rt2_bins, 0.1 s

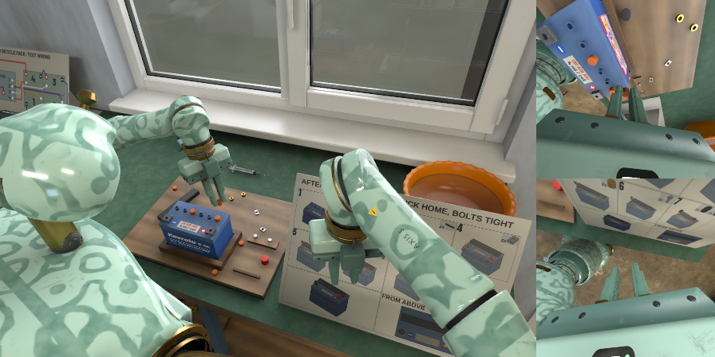R 401 -263 228, 0 0 -100, 63 -77 0, 21. L 475 111 150, -8 -26 -96, 94 -33 1, 12. Base. Camera 56 -415 772, 57 49 -66, 60 -80 -8

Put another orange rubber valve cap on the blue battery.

0 128 128 128 128 128 128 206 121 129 126 128 128 141 227 128 128 128
